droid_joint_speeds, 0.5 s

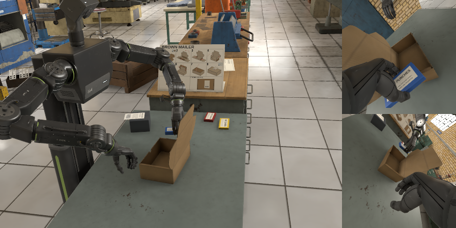R joints 51 83 -76 119 97 -38 -55, 399 -275 172, 16 -5 -99, 25 97 0, 25, tips 12 20 105, 18 58 105, 3 58 105, -11 58 102, -23 60 92. L joints 53 59 -82 111 77 -40 -24, 426 154 118, 0 1 -100, -34 94 1, 45, tips 12 -9 105, 17 -66 105, 4 -66 105, -10 -66 102, -23 -62 91. Torso joints 829. Base. Camera 1020 -1177 900, -38 82 -43, 92 39 -6

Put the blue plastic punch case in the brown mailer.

[0.00, 0.00, 0.00, 0.00, 0.00, 0.00, 0.00, 0.69, 0.000, 0.000, 0.000, 0.000, 0.000, 0.000, 0.000, 0.000, 0.000, 0.000, 0.000, 0.000, 0.000, 0.000, 0.000, 0.08, -0.48, -0.04, -0.25, 0.14, -0.21, -0.35, 0.63, 0.000, 0.000, 0.000, 0.000, 0.000, 0.000, 0.000, 0.000, 0.000, 0.000, 0.000, 0.000, 0.000, 0.000, 0.000, 0.000, 0.000, 0.000, 0.000]
